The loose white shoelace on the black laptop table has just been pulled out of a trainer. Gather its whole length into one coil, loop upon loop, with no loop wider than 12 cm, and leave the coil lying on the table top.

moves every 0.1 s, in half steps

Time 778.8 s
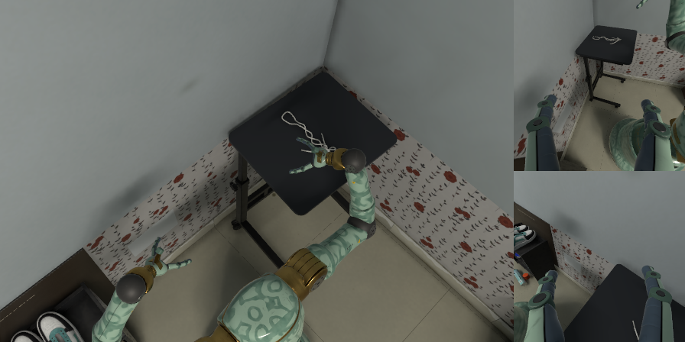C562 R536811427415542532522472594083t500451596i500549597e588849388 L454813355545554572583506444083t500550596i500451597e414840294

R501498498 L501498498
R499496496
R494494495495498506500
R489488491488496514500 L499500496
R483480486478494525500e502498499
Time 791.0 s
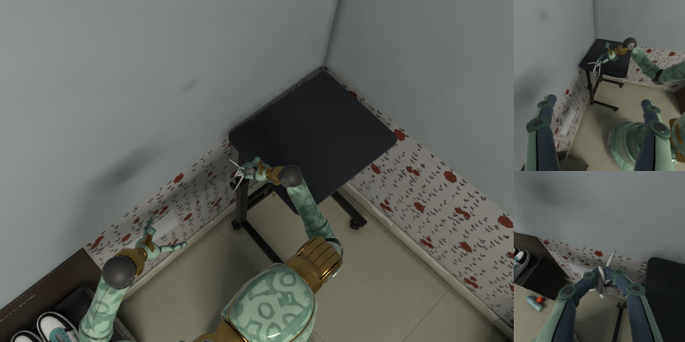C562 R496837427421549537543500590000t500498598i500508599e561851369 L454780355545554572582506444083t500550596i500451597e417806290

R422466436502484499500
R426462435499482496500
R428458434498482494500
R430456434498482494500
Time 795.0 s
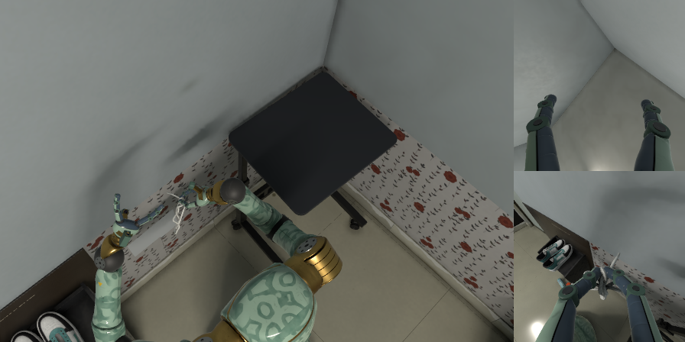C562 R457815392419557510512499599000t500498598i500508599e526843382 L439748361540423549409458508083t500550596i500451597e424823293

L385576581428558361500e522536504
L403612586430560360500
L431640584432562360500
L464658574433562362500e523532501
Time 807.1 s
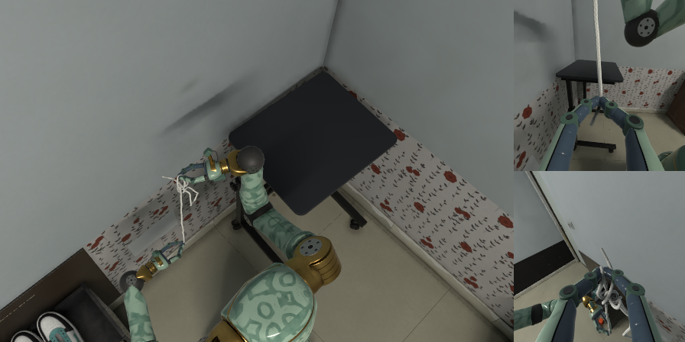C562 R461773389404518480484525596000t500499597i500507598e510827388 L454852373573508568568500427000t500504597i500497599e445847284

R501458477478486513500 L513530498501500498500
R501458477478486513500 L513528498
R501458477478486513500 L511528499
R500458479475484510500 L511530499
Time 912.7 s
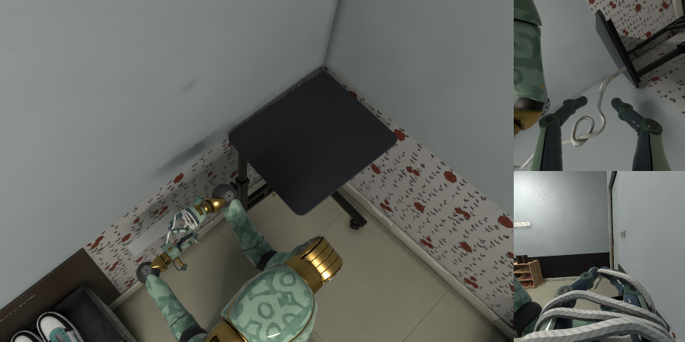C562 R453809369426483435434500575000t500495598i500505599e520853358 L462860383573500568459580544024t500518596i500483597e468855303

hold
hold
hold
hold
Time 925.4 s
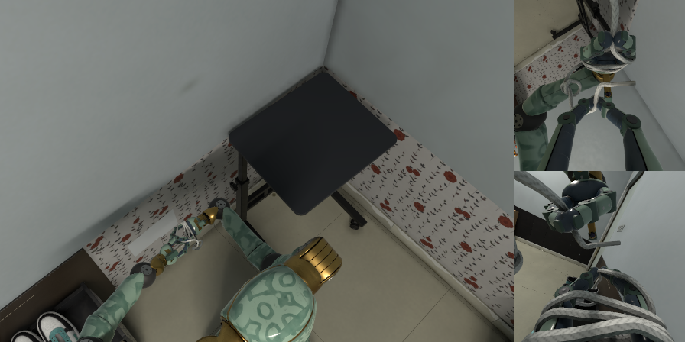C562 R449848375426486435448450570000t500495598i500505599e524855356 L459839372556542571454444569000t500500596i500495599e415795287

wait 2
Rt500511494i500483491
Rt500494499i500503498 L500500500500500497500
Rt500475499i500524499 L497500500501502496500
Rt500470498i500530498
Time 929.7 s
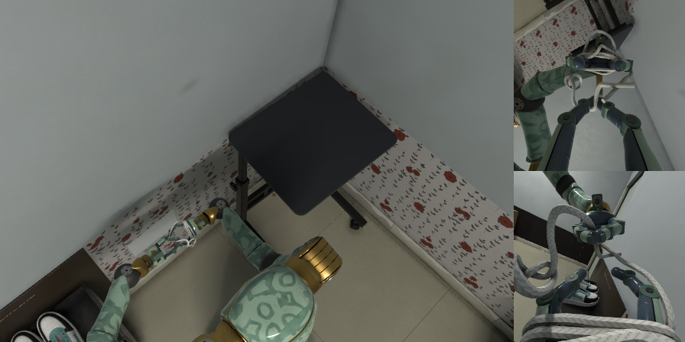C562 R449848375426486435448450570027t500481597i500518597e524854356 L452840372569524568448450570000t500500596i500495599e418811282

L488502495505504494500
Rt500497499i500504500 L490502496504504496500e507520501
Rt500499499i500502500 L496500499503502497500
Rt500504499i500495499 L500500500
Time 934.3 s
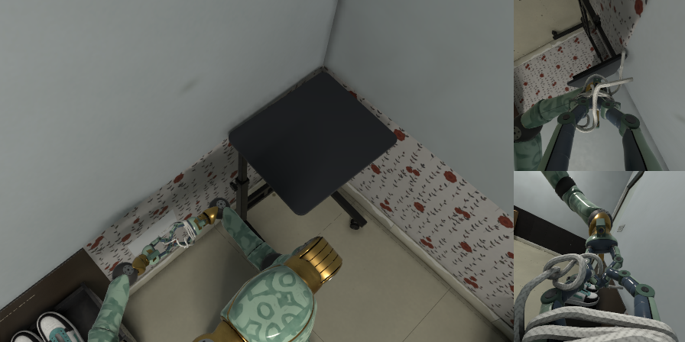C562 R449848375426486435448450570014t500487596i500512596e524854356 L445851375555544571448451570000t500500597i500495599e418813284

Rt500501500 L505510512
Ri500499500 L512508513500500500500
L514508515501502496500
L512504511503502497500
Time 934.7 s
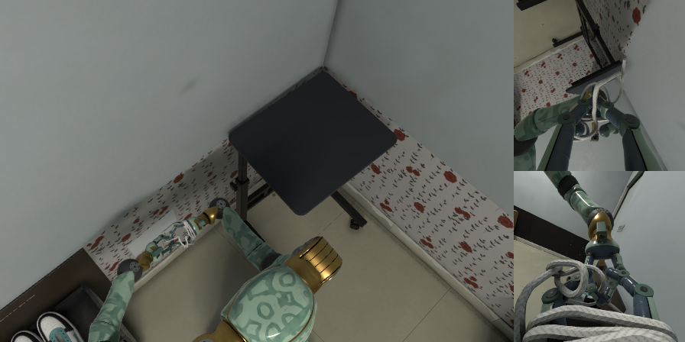C562 R449848375426486435448450570013t500488596i500511596e524854356 L446853378553546571448451570000t500500597i500495599e419813288

hold
hold
hold
Rt500502499i500497499
Rt500506498i500491497
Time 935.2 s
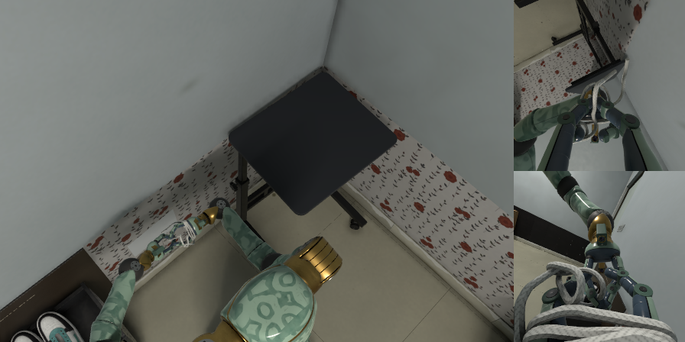C562 R449848375426486435448450570010t500489596i500510596e524854356 L447853379553545572448450570000t500500597i500495599e419814288

Rt500507498
Ri500492497
Rt500504499i500495498
Rt500503499i500496499
Ri500496499
Rt500503499
Rt500504499i500495498 Lt500495497i500513494
Lt500502499i500505496
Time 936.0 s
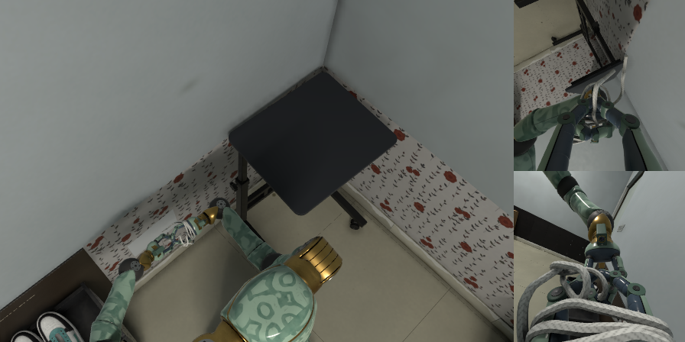C562 R449848375426486435448450570000t500494595i500502594e524854356 L447853379553545572448450570000t500500597i500495599e419814288

Lt500513500i500493498
Lt500518500i500486498
Lt500516500
Rt500504498
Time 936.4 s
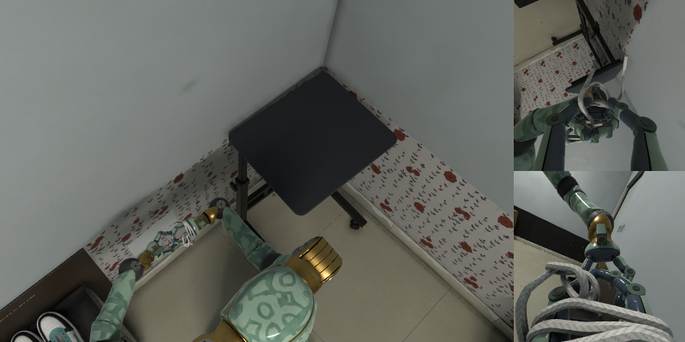C562 R449848375426486435448450570000t500495595i500502594e524854356 L447853379553545572448450570020t500516597i500486597e419814288

hold
hold
hold
hold
L494498492
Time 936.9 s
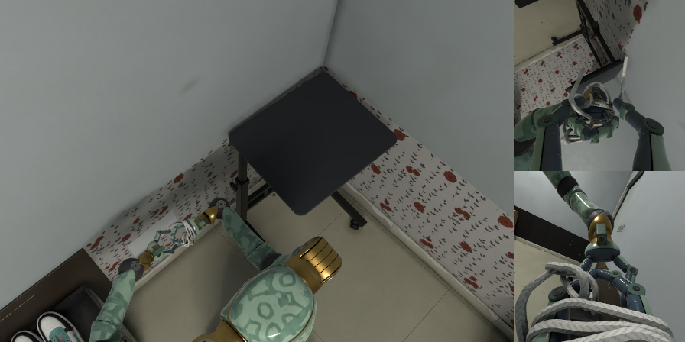C562 R449848375426486435448450570000t500495595i500502594e524854356 L447853379553545572448450570028t500520597i500481597e419814288

L482498484
L475496477
L472496475
L470496473
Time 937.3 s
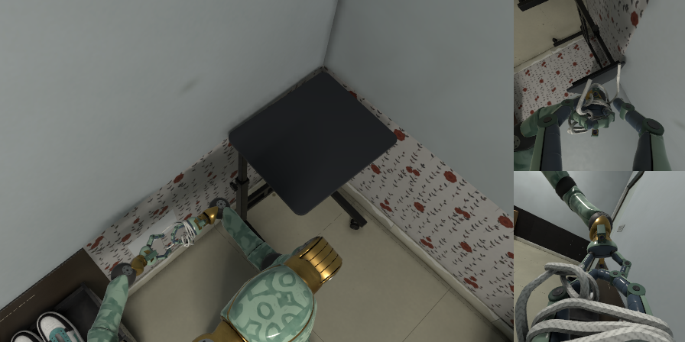C562 R449848375426486435448450570000t500495595i500502594e524854356 L441853375553545572448450570028t500520597i500481597e419814284

L470496473
L473496476
L479496481
L491498489
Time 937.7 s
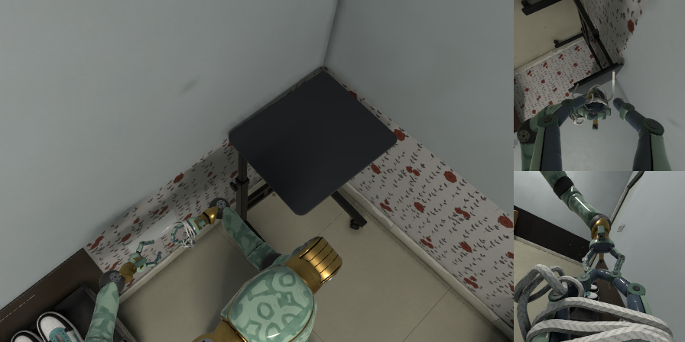C562 R449848375426486435448450570000t500495595i500502594e524854356 L435852370553545572448450570028t500520597i500481597e419813279

hold
L503498500
hold
hold
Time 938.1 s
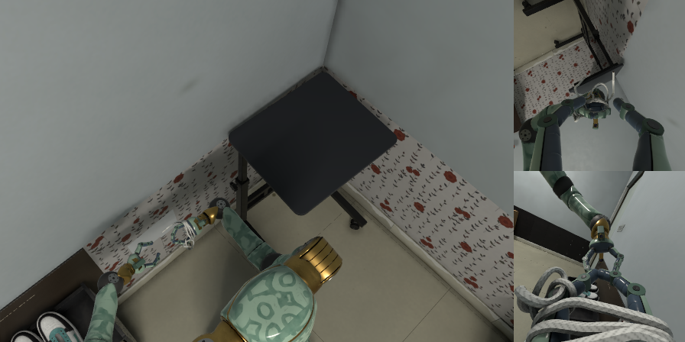C562 R449848375426486435448450570000t500495595i500502594e524854356 L434852369553545572448450570028t500520597i500481597e419813279

hold
hold
hold
hold
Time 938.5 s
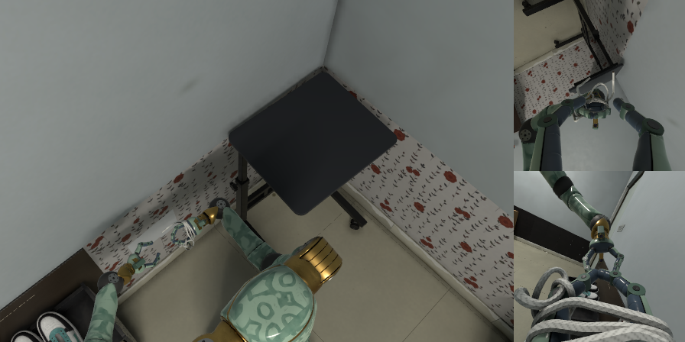C562 R449848375426486435448450570000t500495595i500502594e524854356 L434852369553545572448450570028t500520597i500481597e419813279

hold
hold
hold
hold
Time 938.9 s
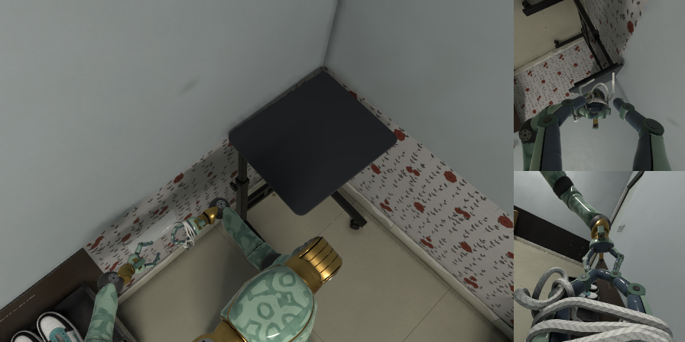C562 R449848375426486435448450570000t500495595i500502594e524854356 L434852369553545572448450570028t500520597i500481597e419813279

hold
hold
hold
hold
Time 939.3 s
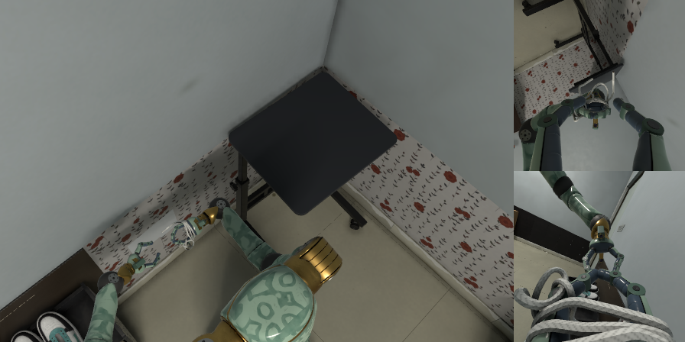C562 R449848375426486435448450570000t500495595i500502594e524854356 L434852369553545572448450570028t500520597i500481597e419813279

E487502
E460505
E426508
E395512
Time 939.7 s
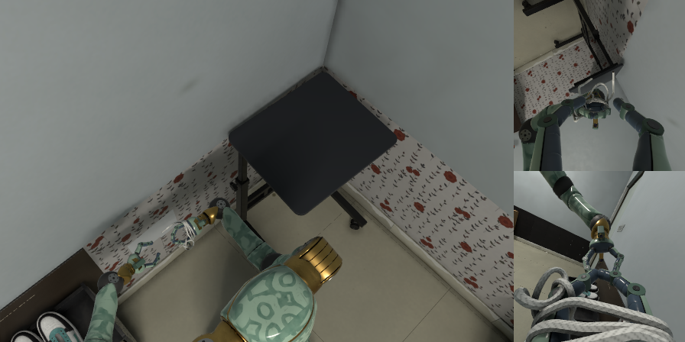C562 R449848375426486435448450570000t500495595i500502594e524854356 L434852369553545572448450570028t500520597i500481597e419813279

E376514
E371515
E382513
E408510
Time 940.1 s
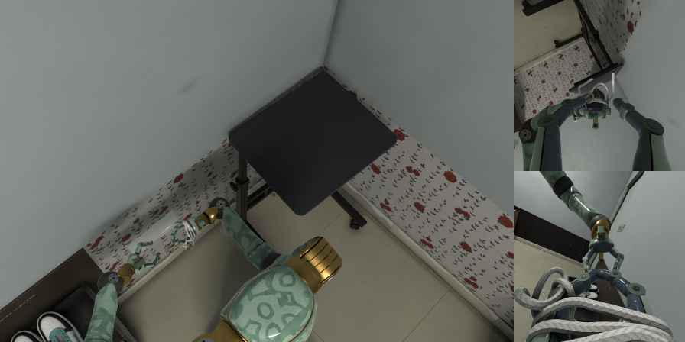C562 R449848375426486435448450570000t500495595i500502594e524854356 L434852369553545572448450570028t500520597i500481597e419813279

E444506
hold
hold
hold
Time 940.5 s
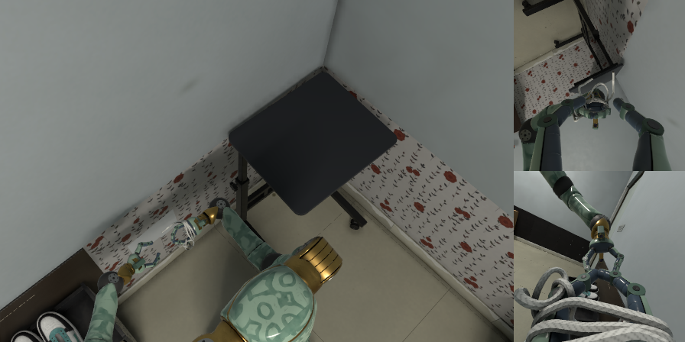C562 R449848375426486435448450570000t500495595i500502594e524854356 L434852369553545572448450570028t500520597i500481597e419813279

hold
hold
hold
R514492510498504498500
R530486524493508495500
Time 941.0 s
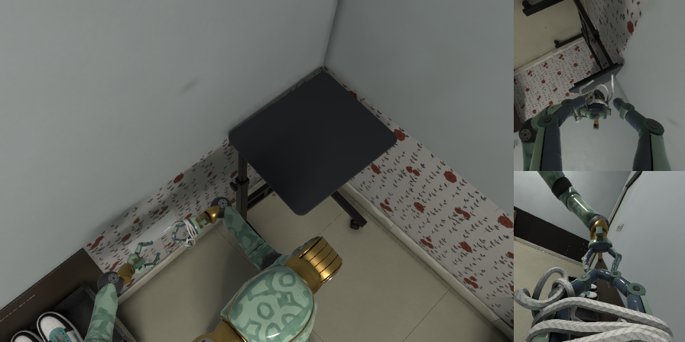C562 R451847377424486436449452571000t500495595i500502594e524855356 L434852369553545572448450570028t500520597i500481597e419813279

R548478539489512492500
R560472554484516490500
R570468563482518488500
R576464566480520489500
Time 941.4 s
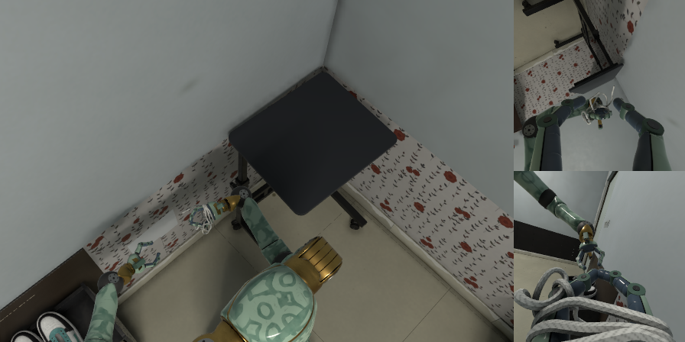C562 R464841389416486448455465582000t500495595i500502594e532856358 L434852369553545572448450570028t500520597i500481597e419813279

R579464567480522489500
R577464568480520487500e535500519
R577464568480520487500
R577464568480520487500
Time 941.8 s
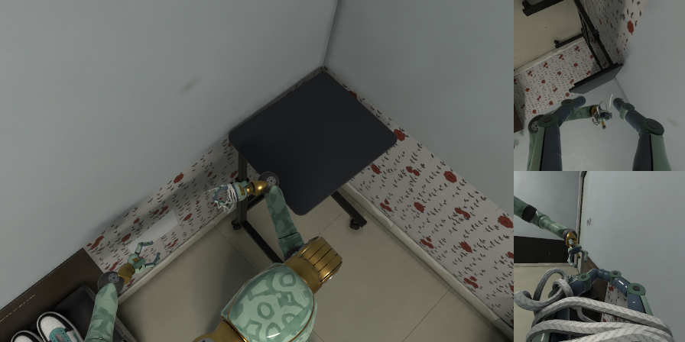C562 R480834404407488464467483593000t500495595i500502594e541856362 L434852369553545572448450570028t500520597i500481597e419813279

R579468567480520487500
R579474567480522487500
R581482567484524486500
R582492565487524484500
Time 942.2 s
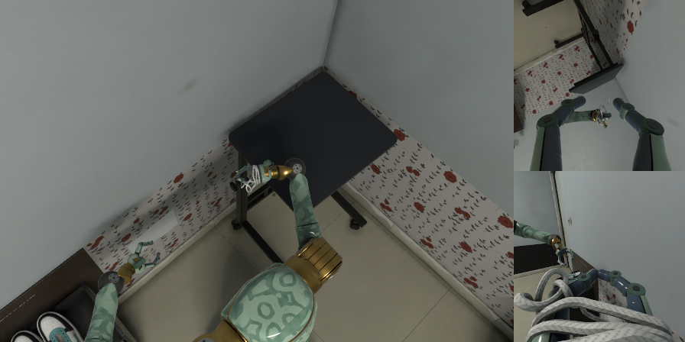C562 R498829420402494482482498598000t500495595i500502594e551853369 L435852369553545572448450570028t500520597i500481597e419813279

R584506562493524481500
R586516560497524480500
R585524558499524480500
R583528559499524480500
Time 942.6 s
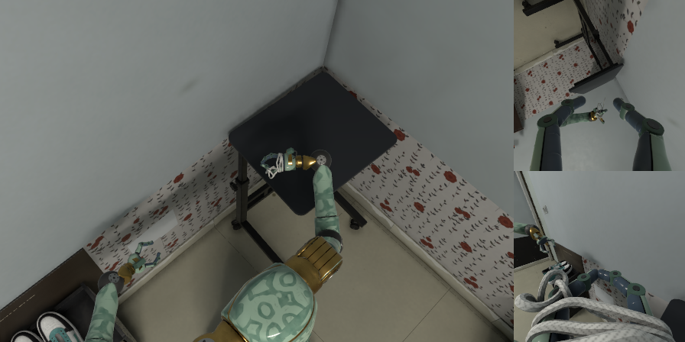C562 R516834434400509500500503600000t500495595i500502594e562849373 L435852369553545572448450570028t500520597i500481597e419813279

R583528559499524480500
R583530557499524478500
R581532555499524478500
R579532555498524476500
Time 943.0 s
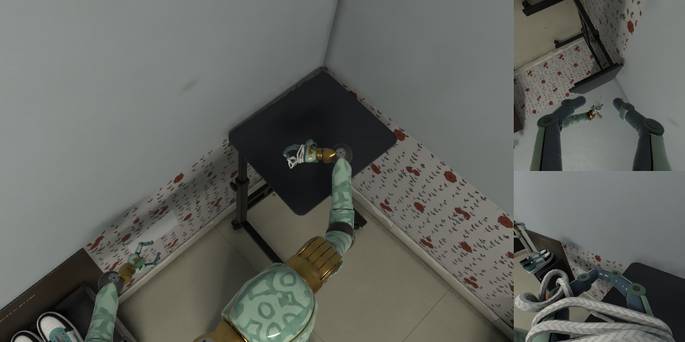C562 R534841447405525517519502598000t500495595i500502594e570843377 L435852369553545572449450570028t500520597i500481597e419813279

R572536550498524470500
R559540542493524463500
R541540528488520457500
R525538517485516454500
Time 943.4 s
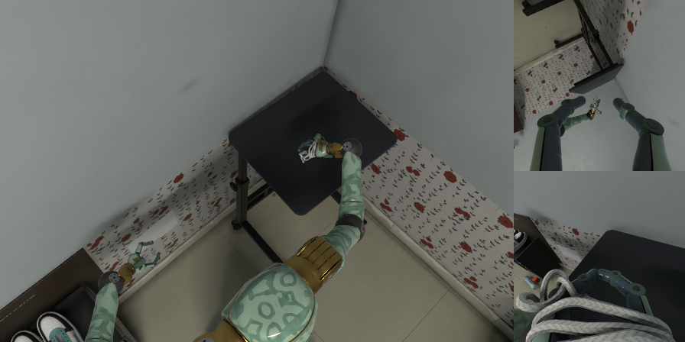C562 R546851455420552529534501594000t500495595i500502594e576837380 L435852369553545572449450570028t500520597i500481597e419813279

R511538508483514454500
R505536503483512454500
R500530502481512454500
R498526500477512455500
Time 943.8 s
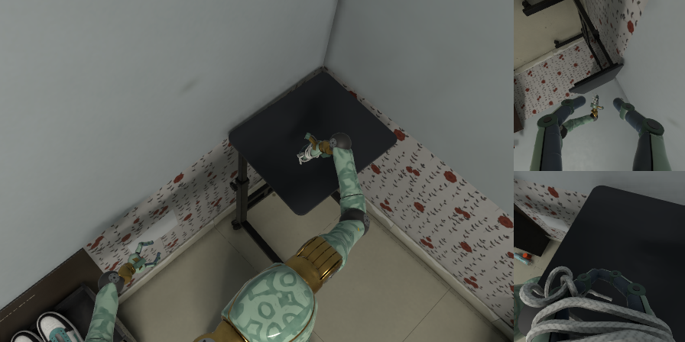C562 R547859457446580525543501590000t500495595i500502594e579833383 L435852369553545572449450570028t500520597i500481597e419813279

R498524500477512455500e484478531
R498520500477510455500
R498518498477510457500
R500516498478510459500
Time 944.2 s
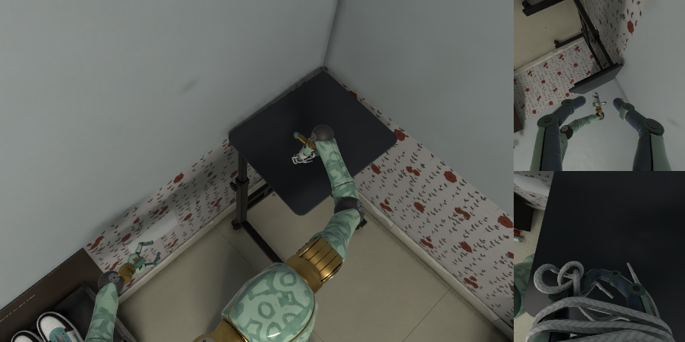C562 R547864457477597513551501586000t500495595i500502594e575828390 L435852370553545572448450570028t500520597i500481597e419813279

R500508498486508474500
hold
hold
hold
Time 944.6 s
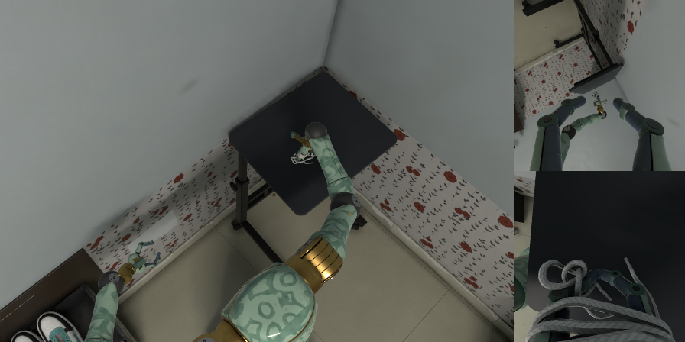C562 R547865457485599509553500585000t500495595i500502594e572826392 L435852369553545572449450570028t500520597i500481597e419813279

hold
hold
R499498496
R497498494
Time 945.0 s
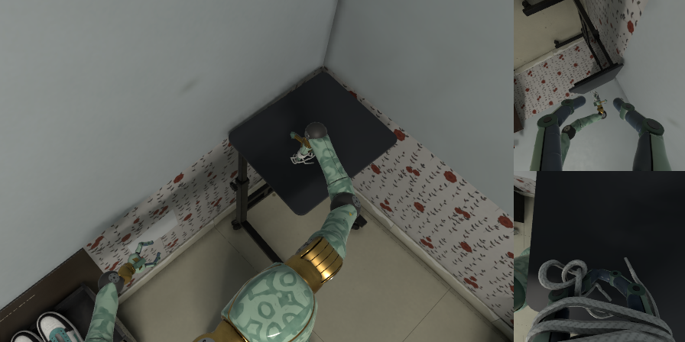C562 R547865457485598509553500585000t500495595i500502594e572826392 L435852369553545572449450570028t500520597i500481597e419813279

hold
hold
hold
hold
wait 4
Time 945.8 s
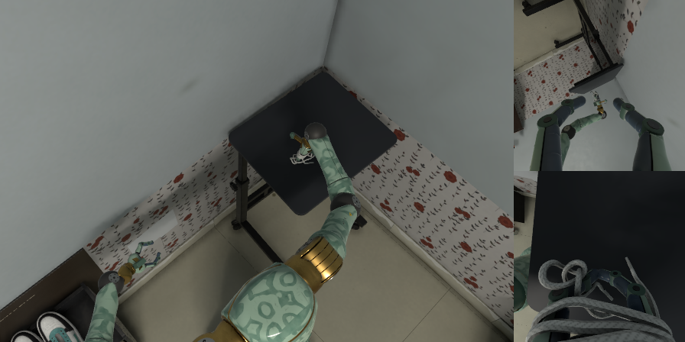C562 R547865457485598509553500585000t500495595i500502594e572827392 L435852369553545572449450570028t500520597i500481597e419813279

R500510498500500498500
R500522498497500496500
R500532498497500494500
R500536498497500494500
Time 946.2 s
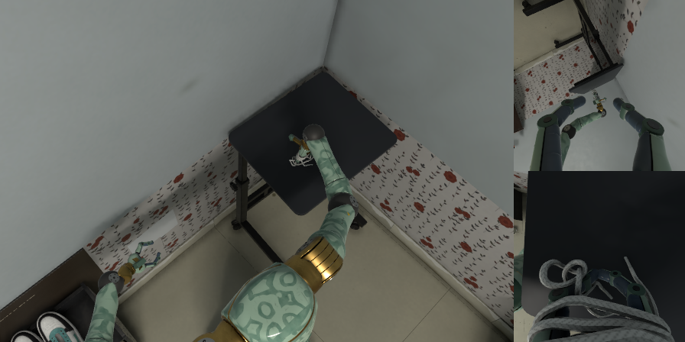C562 R547870457488599508553500585000t500495595i500502594e570828393 L435852369553545572449450570028t500520597i500481597e419813279

R502534498497502494500
R504530501497506494500
R509520505497514494500
R513510506497522496500
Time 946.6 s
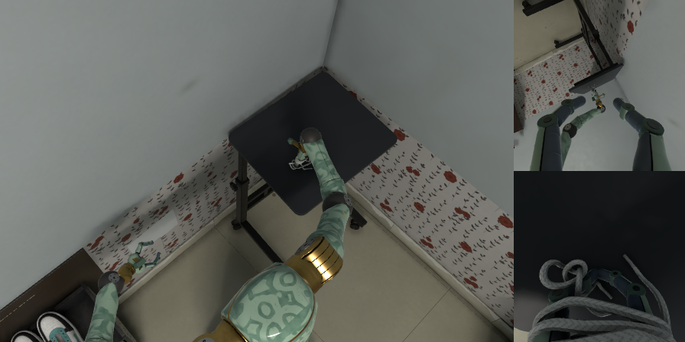C562 R548876458492600506558500582000t500495595i500502594e567828394 L435852369553545572448450570028t500520597i500481597e419813279

R515504506497524496500
R513502508497522496500
R508500503500514498500
hold
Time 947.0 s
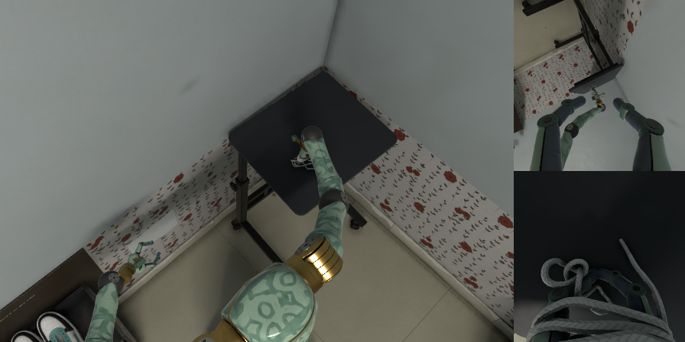C562 R550878459495600505569500572000t500495595i500502594e564828395 L435852369553545572448450570028t500520597i500481597e419813279

R502498498500500500500
hold
hold
hold
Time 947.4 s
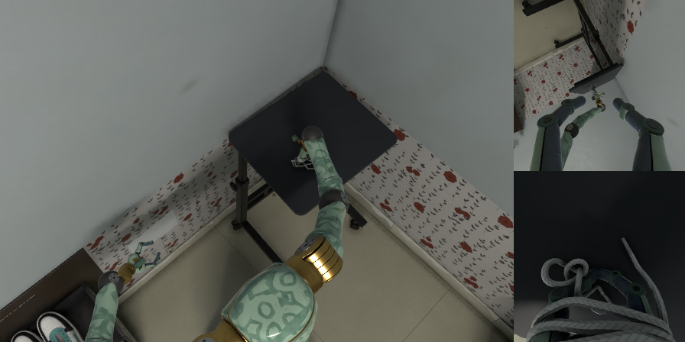C562 R550878459495600505569500572000t500495595i500502594e564828395 L435852369553545572448450570028t500520597i500481597e419813279

R502496498500514500500
R502496498498528500500
R502496498498532498500
R502496500498532498500
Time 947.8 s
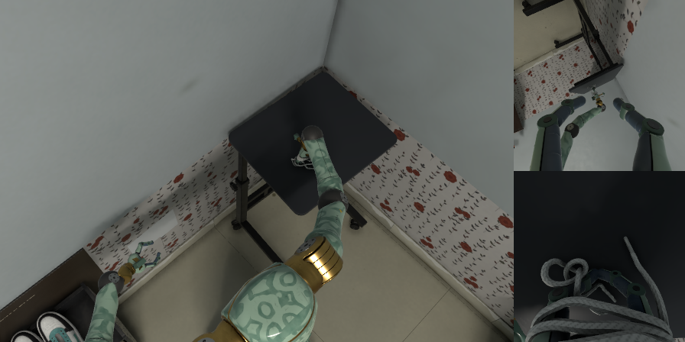C562 R551877460496600504580500560000t500495595i500502594e564828396 L435852369553545572449450570028t500520597i500481597e419813279

R502496500498534498500
R502496498498534498500
R502496498500532498500
R502496498500530500500
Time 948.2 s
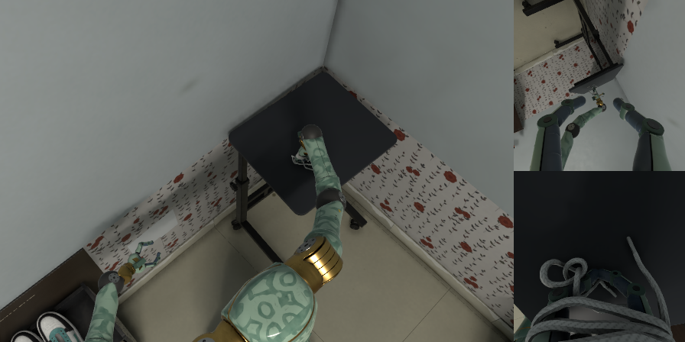C562 R551877460498600504593500538000t500495595i500502594e562828396 L435852369553545572449450570028t500520597i500481597e419813279

R502498498500520500500
R500498498
R500498498500500500500
hold
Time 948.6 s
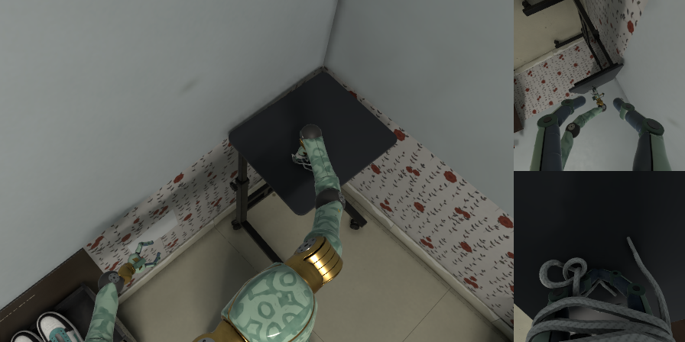C562 R551877460499600503595500530000t500495595i500502594e562828396 L435852369553545572449450570028t500520597i500481597e419813279

hold
Rt500503499i500497499
Rt500508499i500500501
Rt500518498i500501504
Rt500526494i500503507
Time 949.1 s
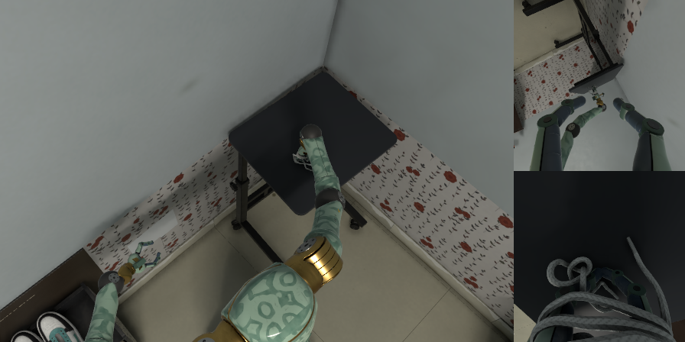C562 R551877460499600503595500530000t500501597i500508599e562828396 L435852369553545572449450570028t500520597i500481597e419813279

Rt500527490i500501506
Rt500521490i500495502
Rt500513492i500491500
hold
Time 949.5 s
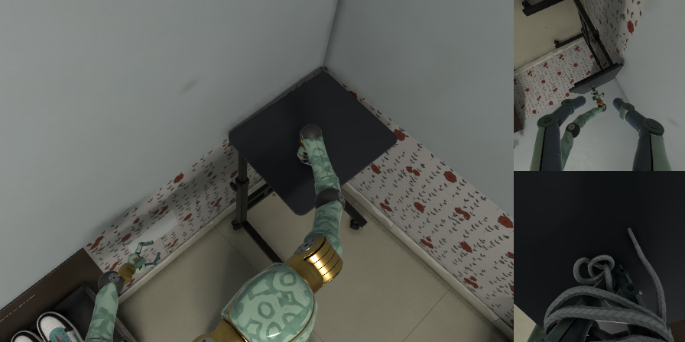C562 R551877460499600503595500530000t500514595i500520604e562828396 L435852369553545572449450570028t500520597i500481597e419813279

Rt500510493i500488499
hold
Ri500487499
Rt500510493
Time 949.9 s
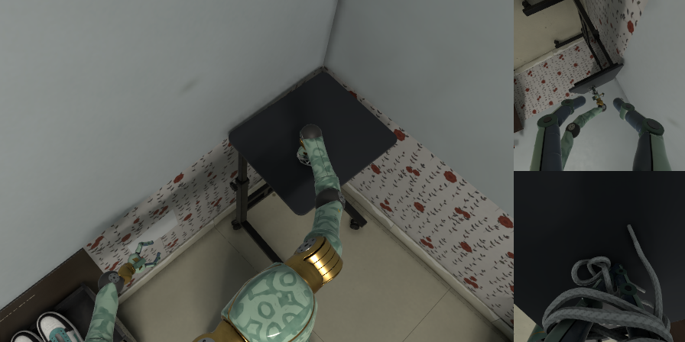C562 R551877460499600503595500530000t500514595i500520604e562828396 L435852369553545572449450570028t500520597i500481597e419813279

hold
hold
hold
hold
Rt500510493
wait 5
Rt500510493
hold
hold
R501468496i500491499
R501444496
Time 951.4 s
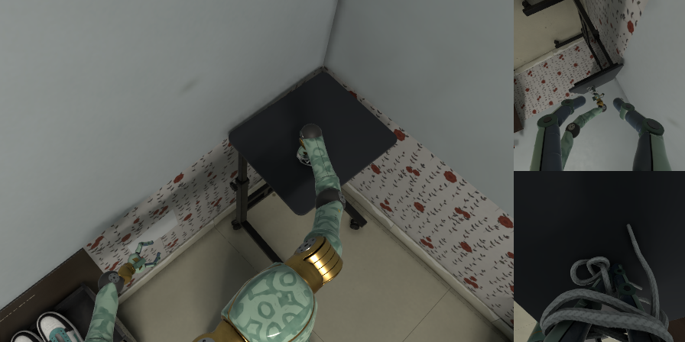C562 R551875460499600503595500530000t500513596i500520604e563827396 L435852370553545572448450570028t500520597i500481597e419813279

R500458498
R500484498t500511493i500490499
Ri500489499
Ri500488499
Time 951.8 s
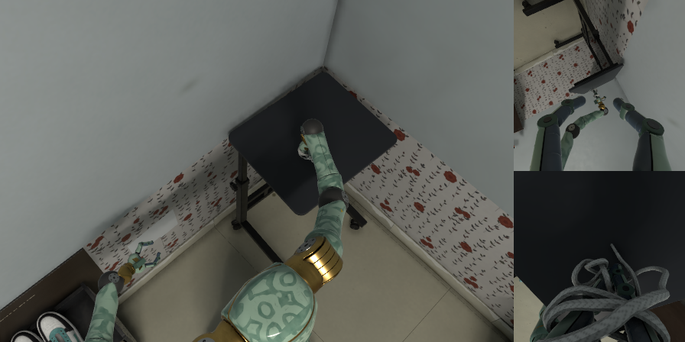C562 R551870460499600503595500530000t500513596i500519604e564826396 L435852369553545572448450570028t500520597i500481597e419813279

Ri500489499
hold
Ri500490499
hold
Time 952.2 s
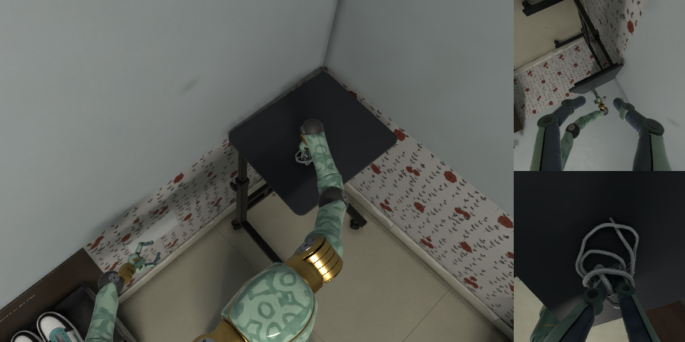C562 R551870460499600503595500530000t500513596i500520604e564826396 L435852369553545572449450570028t500520597i500481597e419813279

hold
hold
hold
R498510500
